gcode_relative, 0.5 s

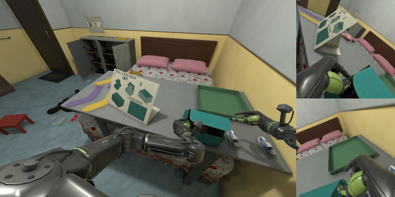R 619 -257 190, 31 74 -60, 90 -43 -7, 25, tips 15 19 125, 15 75 126, 6 43 74, -10 41 65, -21 39 60. L 538 -19 129, 87 -28 -40, -25 -96 13, 0, tips 16 -38 124, 20 -52 126, 7 -45 63, -10 -43 56, -22 -42 51. Base. Camera 101 30 625, 70 30 -65, 39 -92 0

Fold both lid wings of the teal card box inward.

T1 G91 G1 X46.9 Y62.8 Z-0.3 A-6.2 B5.1 C22.7 S25.3
T1 M100 (ring) 0.0 -1.1 1.2
T2 G91 G1 X0.0 Y0.0 Z0.0 A0.0 B0.0 C0.0 S0.1
T2 M100 (thumb) 1.4 0.5 0.7
